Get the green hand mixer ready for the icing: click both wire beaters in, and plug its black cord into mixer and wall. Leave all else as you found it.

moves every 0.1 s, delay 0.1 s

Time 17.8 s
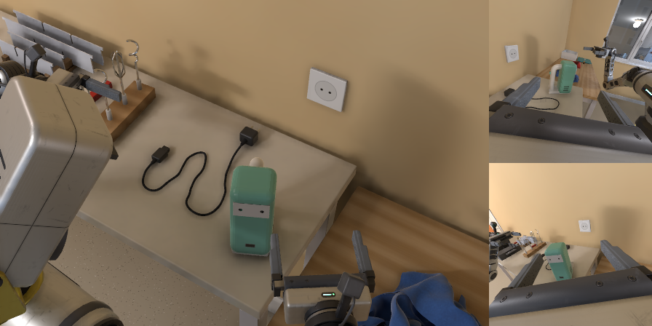C547 R527679379496507600600498504110e514743304 L436688451590507458458502409110e356744449

hold
R499501502499499500500 L497499503501499501500
R496501506497498501500 L493499508501497501460
R492502513493497502500 L485497518503494503460
R487504520489495502500 L476495529505490505460
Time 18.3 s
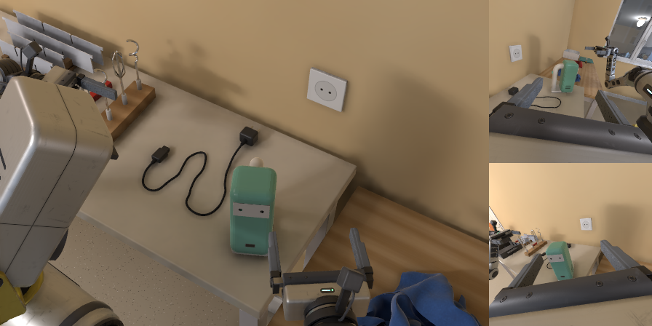C547 R525680382493513599600500507110e517740303 L433687455592510462462503408071e353742449

R483505526485492503500 L470495537505487507462
R480506531482490504500 L466498541506486508500
R483506526484492503500 L472501534505488508500
R489504517489496502500 L483504521503493506500
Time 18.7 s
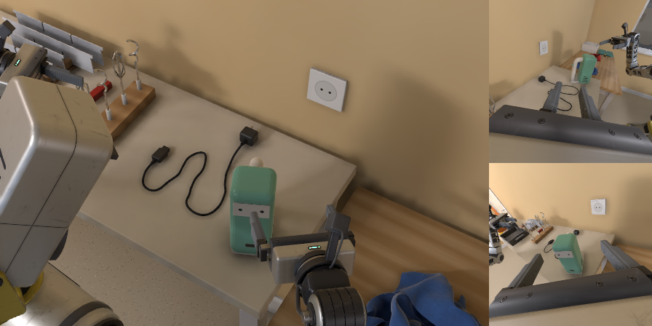C547 R517682394480535591598508518110e527719298 L419686471596523482480508402033e343734451

R492502512492497501500e507462490 L490505513501496504500
R493503510493497501500e503460488 L492505511501496504500
R496503508494498502500e505481503 L491505511501496504500
R495502509494499501500e511505526 L491506512501497504500
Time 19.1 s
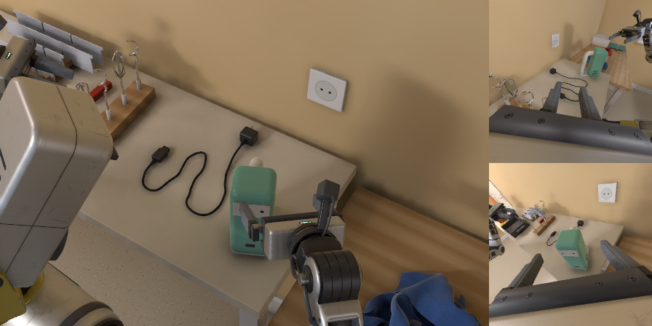C547 R514684398476545586597512521110e529705295 L415688477595529488485509401033e339732450

R492503514491498500500e515504538 L492512514501497506500
R490504517488498500500e515497542 L491517514501497507500
R490505517487499500500 L491521514500497508500
R490506519485501499500 L493530514499498511500
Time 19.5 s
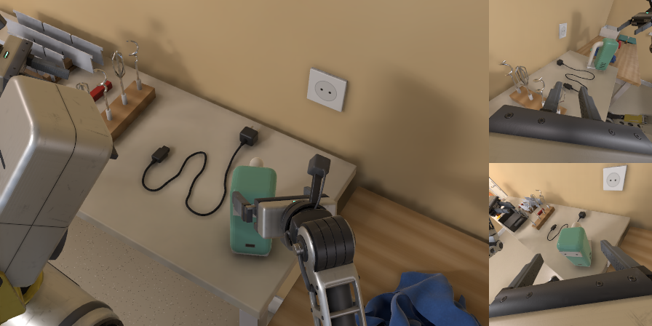C547 R511685405474558577596516521110e535705314 L411695483592539493489509401033e337730449

R490506520483503497500 L496540512498499513500e496501497
R491507518482506495500 L498543509497500513500e498503497
R493507516482508494500 L500540506496501511500
R495507514482509493500e497472536 L501530504497502508500e499501498
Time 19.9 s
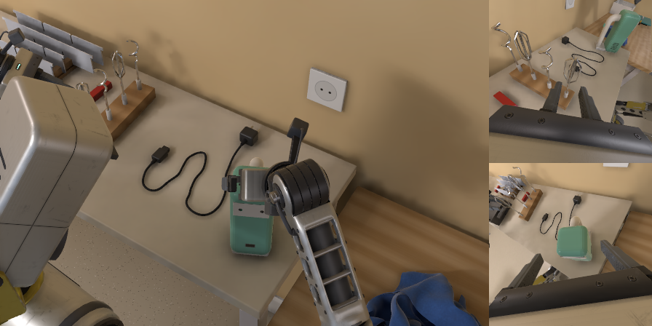C547 R507688413484578560599514508110e537698335 L410712487583555491488502401033e335731448

R496507513482510492500e495467530 L501519502499501505500
R497506511484510492500e494467522 L500508501500500503500
R497505509487508493500e493472518 L500502500
R498504506490506495500e494480513
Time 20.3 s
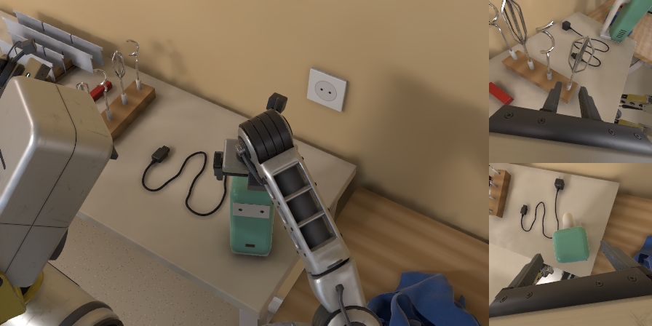C547 R505691418501592540600503492110e535684346 L410718488580559489487500401033e335731448

R499502504494503498500e496489508
R499501502498501499500e498494503
hold
R500500500500500500500
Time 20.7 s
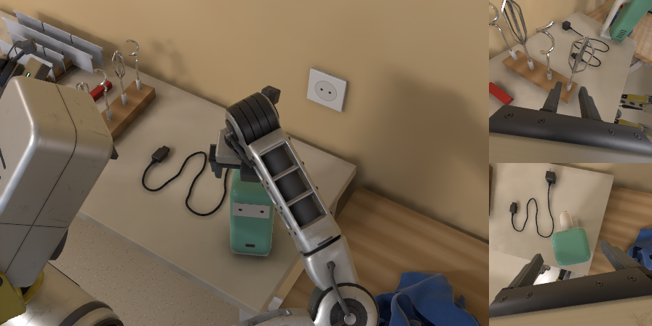C547 R505692419504594535599500489110e533680348 L410718488580559489487500401033e335731448

hold
hold
R500503501 L502501500
R500506502e501499496 L504503500
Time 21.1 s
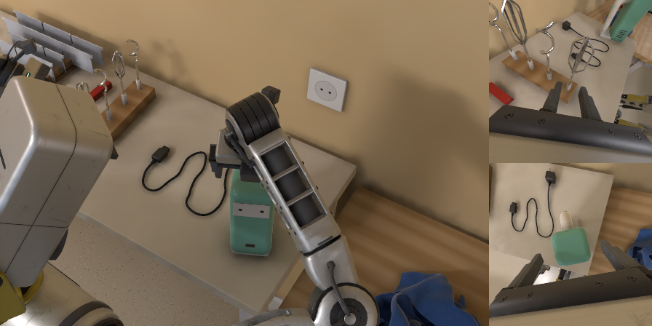C547 R505692419504594535599500489110e533681348 L411718488580559489487500401033e335731448

R500512503e501498494 L507505499
R501517505e502503495 L510508498
R501522506 L512510498
R501524507 L513511498
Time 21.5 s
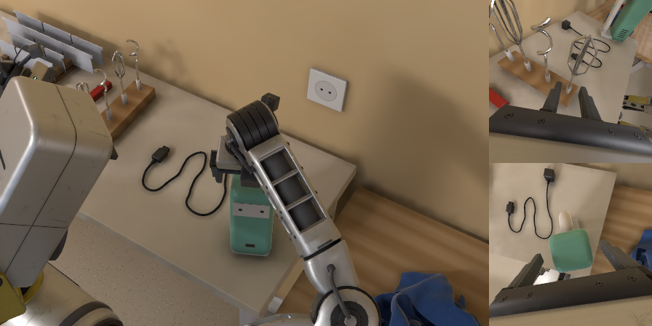C547 R505699421504594534599500489110e534682347 L415721487580559489487500401033e337733447

R500523507 L513510498
R500519506 L511509498
R501514504 L508506498
R501508502500499500460 L504504499499500500467
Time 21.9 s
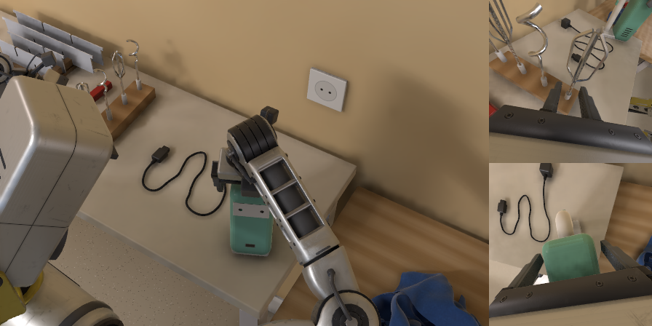C547 R506708424504594534599500489110e535686347 L420725486580559489487500401033e338735447

R500503501500499500460 L502501500
R500501500500500500460
R500500500500500500490 L500500500
R500500500500500500490
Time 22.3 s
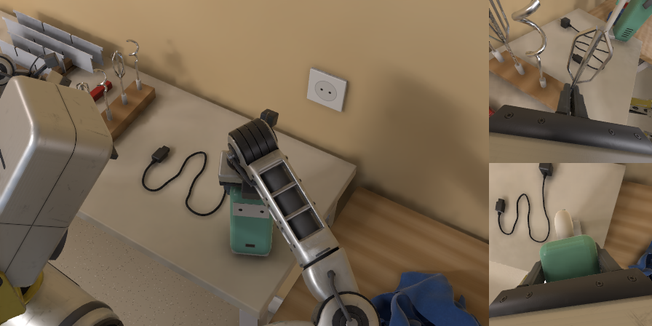C547 R506709424504594534599500489076e535687347 L420725486580559489487499401004e339735447

R500500500500500500490
hold
R501500502500502500500 L500497500
R503499503500503500500 L500493500
R506498507500506500500 L500487500
R510497510501509500500 L501482500501501500500
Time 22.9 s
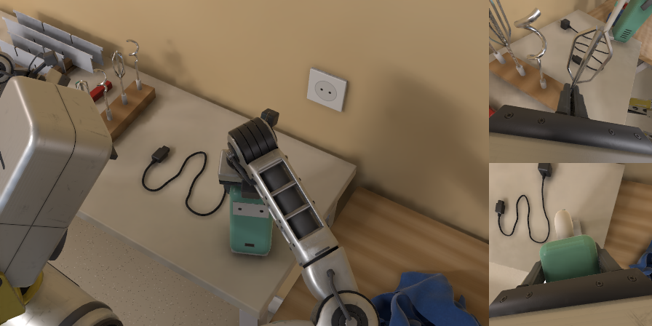C547 R506708425504594534599501486076e534686348 L420722486580559489487500401004e339733449

R513496513501512499500 L504478497503502501500
R514495515500513499500 L509476491505503501500
R514495516500514500500 L519477482510505501500
R515497515501514499500 L528480474516508501500e517493513
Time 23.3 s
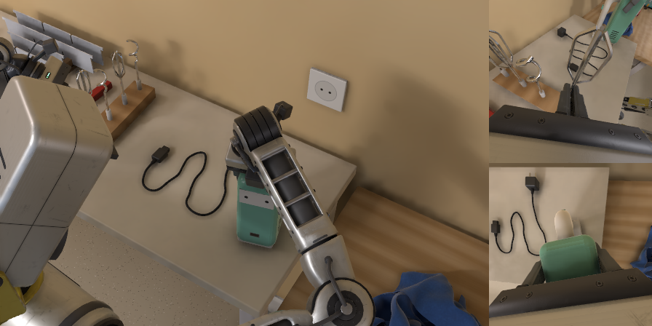C547 R512708431511594532594501467076e533685353 L425712482579561490482508402004e341728454

R512499512501512499500 L537481466521510502500e525493516
R510500510501510499500 L542483461523512503500e532490519
R506500507500506500500 L543484460524513503500e538487520
R504500504500504500500 L543486459525513502500e543487518
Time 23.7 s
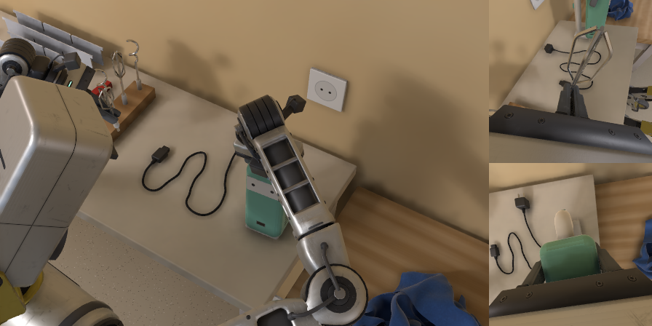C547 R516709436516594531589500453076e531684357 L442705466575566499464539415004e355724461

L543490458526513501500e546488514
L542493457525513500500e548488510
L541496456525513499500
L541500455526514498500
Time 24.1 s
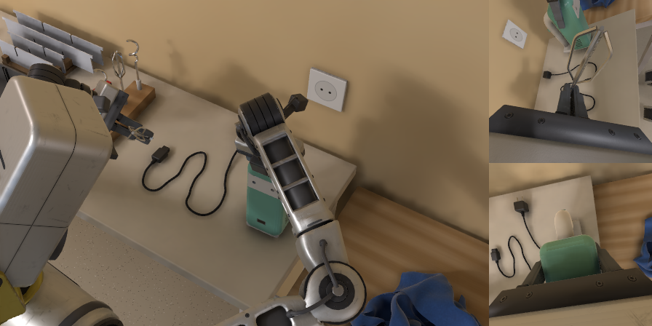C547 R516709436517594531588500452076e531684357 L461701447575565511450567445004e376718466

L540504454526514497500
L539507452526514497500
L538509451526514496500
L537511451525515496500e544496487
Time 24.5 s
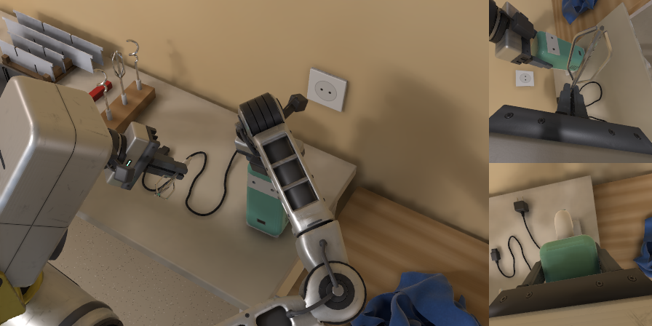C547 R516709436517594531588500452076e531684357 L478704425581555519447584487004e397713464

L534511456523514496500
L529509462520511496500
R500500500 L520507473514508497500
L513505484508505499500
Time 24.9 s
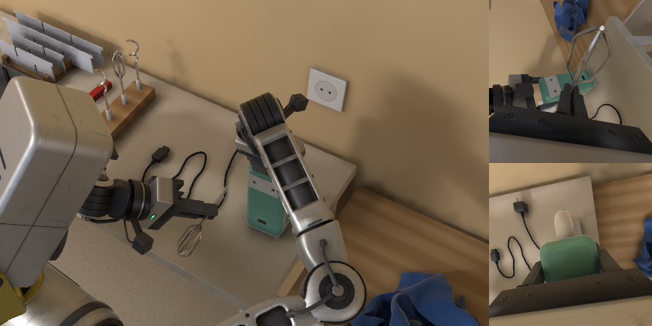C547 R517709436517594530588500452076e531684357 L490708409588544519452585522004e412711458

L506502493
L502500498501501500500
L500500501500500500500
hold
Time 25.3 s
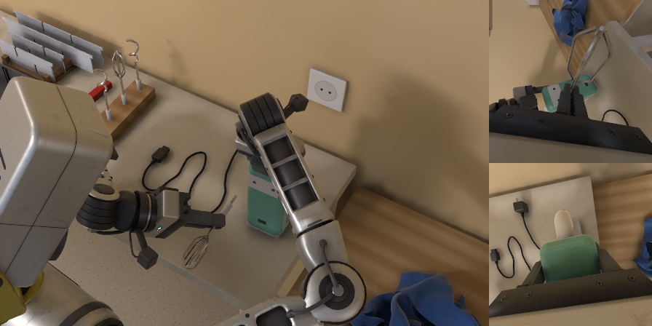C547 R517709436517594530588500452076e531684357 L492708407588543519453584526004e413710457

hold
L502500500
L505499499
L510498498
L515498496
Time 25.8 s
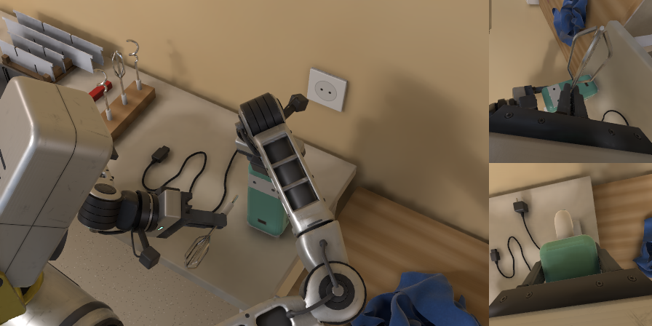C547 R517709436517594530588500452076e531684357 L493708406588544519453584526004e415710456

L519497495
L521497495
L520497497
L518497499
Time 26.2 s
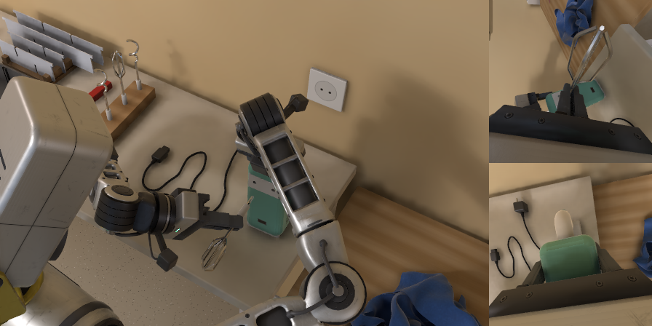C547 R517709436517594531588500452076e531684357 L502707404588544519453584526004e420708453

L514498502
L509499506
L506499508
L506500510
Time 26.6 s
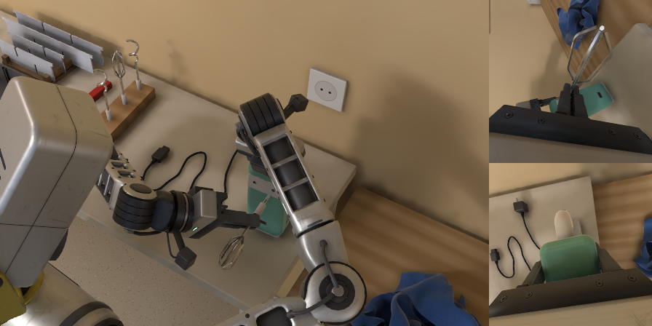C547 R517709436517594531588500452076e531684357 L507706406588544519453584526004e421707452

L505500510
L505500510500499500500
L505500510e498503501
L505500510
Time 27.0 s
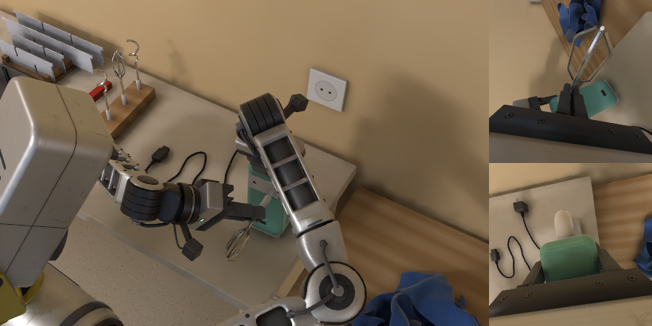C547 R517709436517594531588500452076e531684357 L509706409588544519453584526004e420707453

L506500514
L507501515
L507501516
L508501518501498500500
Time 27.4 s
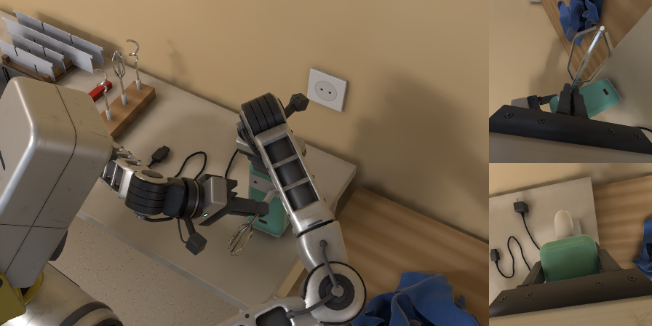C547 R517709437517594531588500453076e531684357 L511706412588544517453584526004e419708454

L509501520
L510501521
L509501521
L507501517
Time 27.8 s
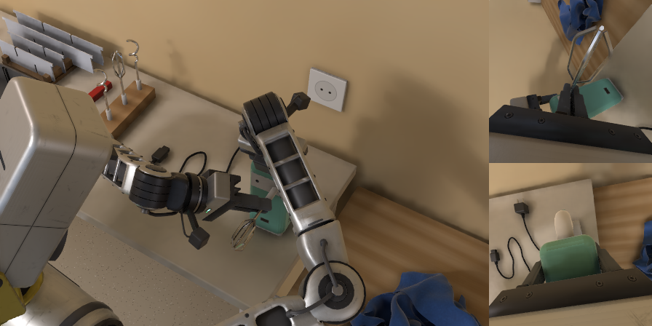C547 R518709437517594531588500453076e531684357 L512706414588544517453584527004e418707454

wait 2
L506501515
L505501514
L503501511
L501501507
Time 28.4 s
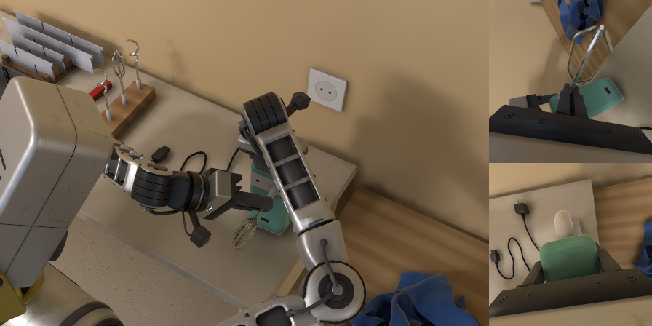C547 R518709437517593531588500453076e531684357 L512706414588544517453584527004e418707454

L500501504
L499500501
L498500501
L498500500500498500529
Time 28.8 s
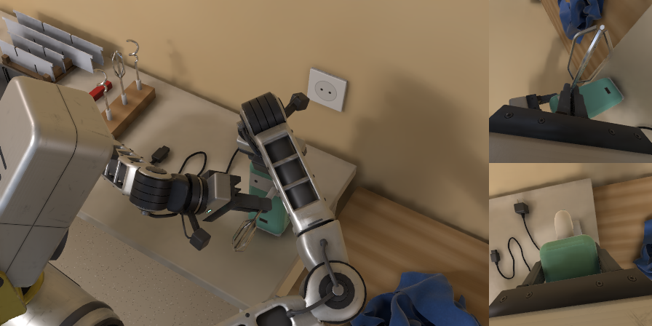C547 R517709437517594531588500452076e531684357 L512706414588544518453584526004e418707454

hold
hold
hold
hold
L497498499
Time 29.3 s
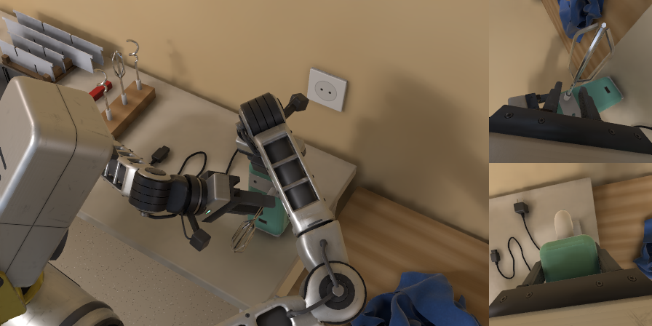C547 R517709437517594531588500452076e531684357 L512706414588544520452584525033e419707454

L493496498
L486493497
L480491496
L474491498499500501500
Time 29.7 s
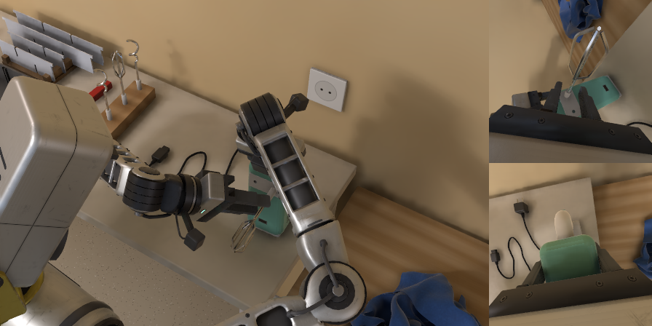C547 R517709437517594531588500452076e531684357 L507704413588543520453584526033e417706455

L469491503497499501500
L464495513493498502500e477506512
L461501523490498504500
L457507532487497505500
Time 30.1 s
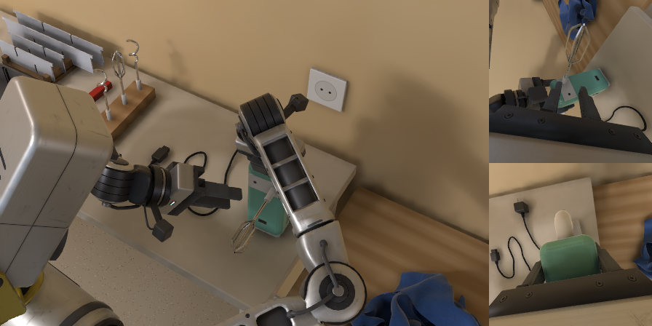C547 R517709436517594531588500452076e531684357 L493701416586547518450585518033e406708461

L455509537484496506500
L454510540483496506500
L454510540484496506500
L454510540484496506500
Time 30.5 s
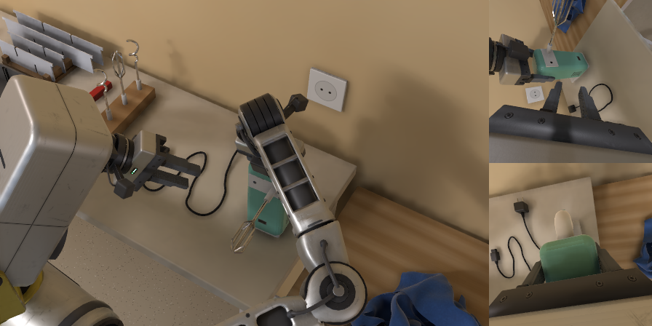C547 R517709436517594531588500452076e531684357 L473705433581557510443582496033e379714467

L454510539484495506500e435509496
L454510540484495506500e438506490
L454510539484496506500
L454509539483496506500
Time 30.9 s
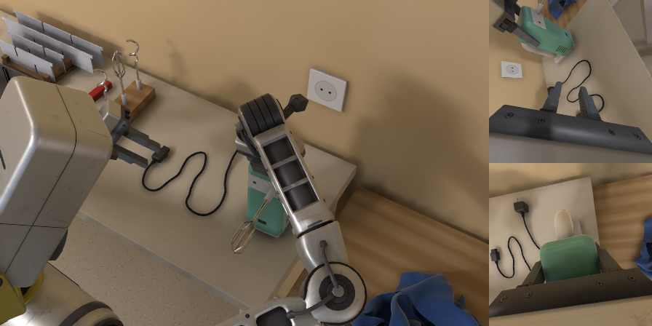C547 R517709436517594531588500452076e531684357 L453709450575566501437573473033e352716463

L454509539483496506500
L455509539484496505500
L455509538484496506500
L454508538484496506500
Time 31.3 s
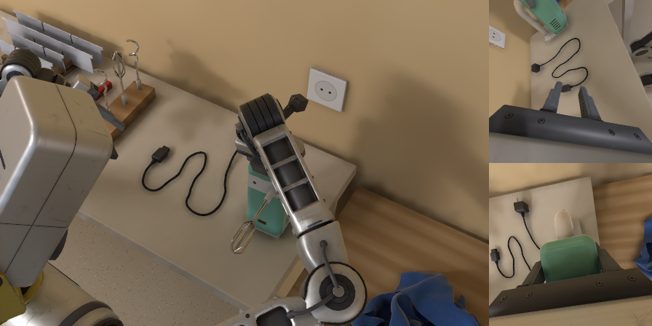C547 R517709436517594531588500452076e531684357 L432713468570570488434558452033e334712456

L455508538484495506500
L460508538484495505500
L467508537484495505500
L477507536485494504500
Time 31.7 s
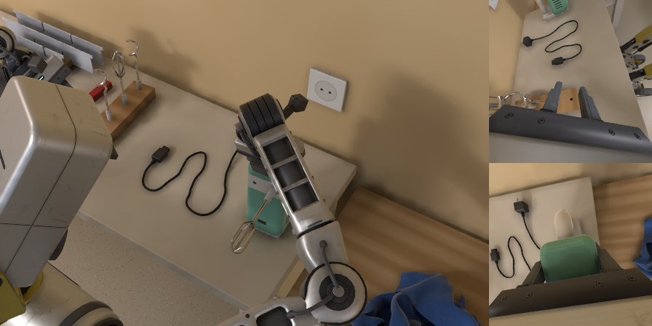C547 R517709436517594531588500452076e531684357 L413716485566571475434539436033e331710454

L487505536485493503500
L498505535485493502500
L508504533485492501500
L519503532485491500500
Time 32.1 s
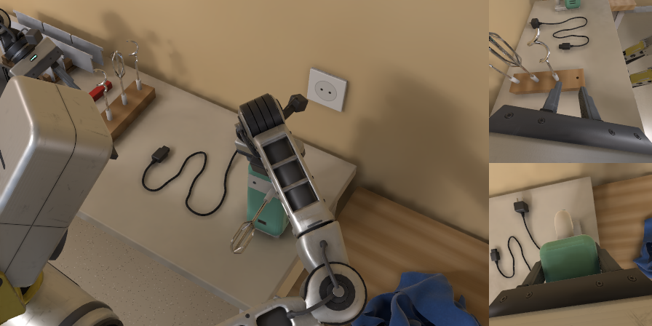C547 R517709436517594531588500452076e531684357 L409718500567565466441520422033e344711461

L527502531486490499500
L531501527488490499500
L530500523490491499500
L523500517493494499500
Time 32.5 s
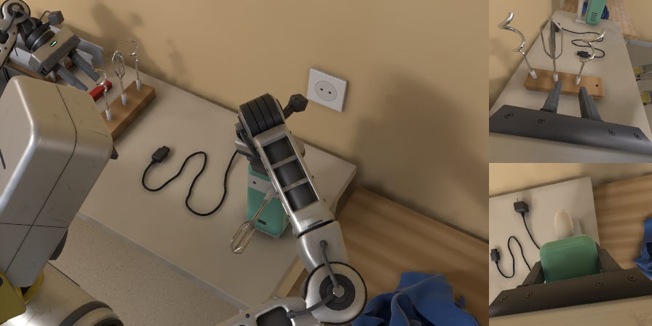C547 R517709436517594531588500452076e531684357 L419719513574556463453504412033e361708467

L514500510496496500500
L507500505499498500500
hold
L501500500
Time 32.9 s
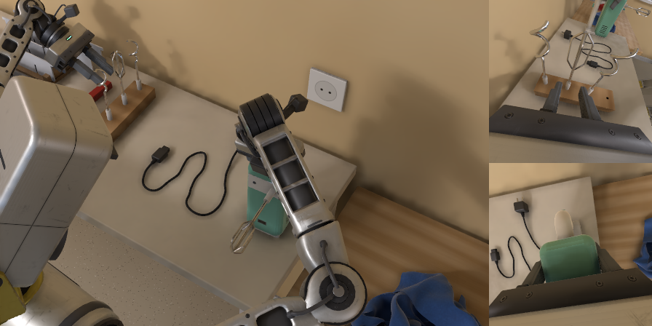C547 R517709436517594531588500452076e531684357 L424718517576553464457500410033e365706469

hold
hold
L502501499
L504503498
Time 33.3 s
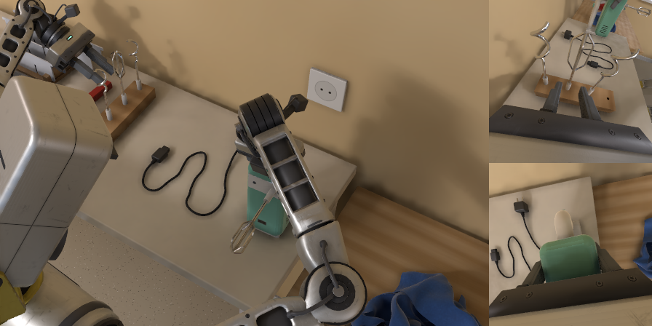C547 R517709436517594531588500452076e531684357 L425718516576554464457500410033e365706468

L507505497
L510507496
L513509494
L515510494
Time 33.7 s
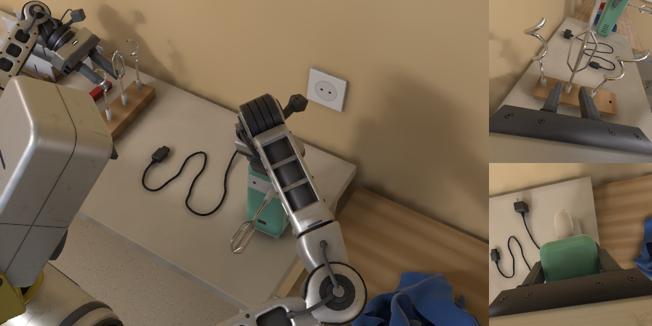C547 R517709436517594531588500452076e531684357 L429721515576554464457500410033e365709468

L514510494
L511508495
L507505497
L505503498500500500467
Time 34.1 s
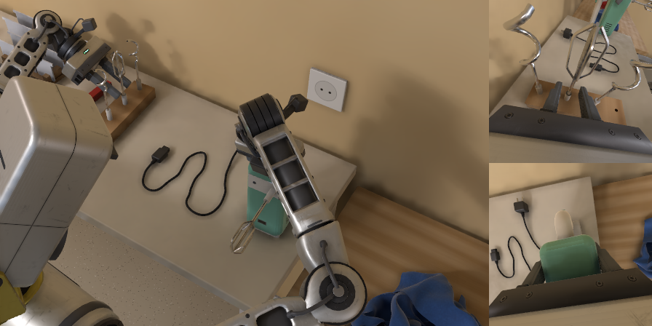C547 R517709436517594531588500452076e531684357 L434725512576554464457500410033e365712467

hold
hold
hold
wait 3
L500498501
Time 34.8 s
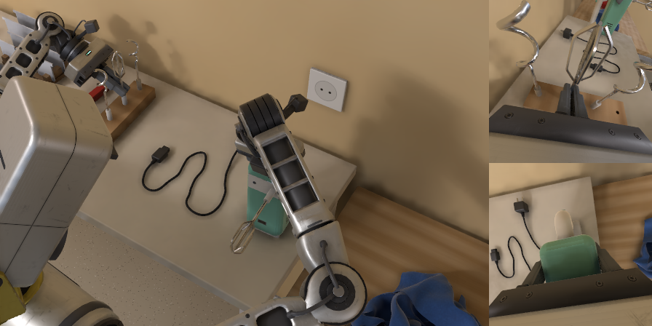C547 R517709436517594531588500452076e531684357 L434725512576554464457500410004e365713467

L500494501
L500489500
L500484499
L502477499501501499500
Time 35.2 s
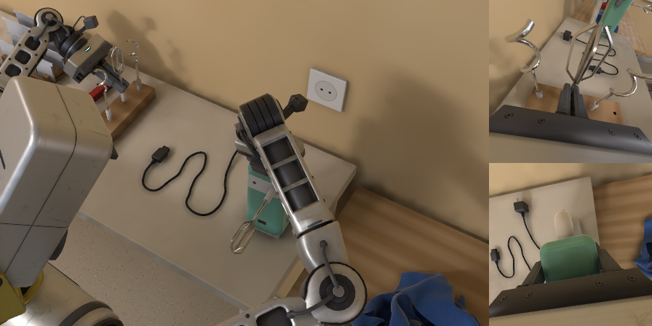C547 R517709436517594531588500452076e531684357 L434721512576554464457500410004e366711468

L505473498503503499500
L511470495508505500500
L518467492512508499500
L524464489516511499500
